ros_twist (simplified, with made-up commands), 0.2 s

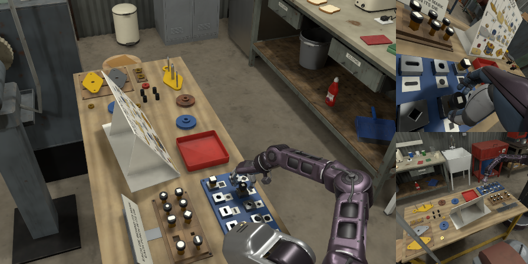R 600 -234 880, 0 1 -100, 73 69 0, 38, tips 12 14 104, 21 65 105, 5 64 105, -8 34 52, -18 33 47. Base. Camera -149 196 1843, 72 -25 -65, -33 -94 1

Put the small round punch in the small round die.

twist: {linear: {x: -0.003, y: 0.003, z: 0.011}, angular: {x: 0.00, y: 0.00, z: 0.00}}
gripper: {position: 0.037}
thumb: {thumb_x: 0.000, thumb_y: 0.000, thumb_z: 0.000}
index: {index_x: -0.005, index_y: -0.001, index_z: 0.000}
middle: {middle_x: 0.000, middle_y: 0.000, middle_z: 0.000}
ring: {ring_x: 0.000, ring_y: 0.000, ring_z: 0.006}
little: {little_x: 0.005, little_y: 0.000, little_z: 0.007}
cmd_vel: {linear: {x: 0.000, y: 0.000}, angular: {z: 0.00}}
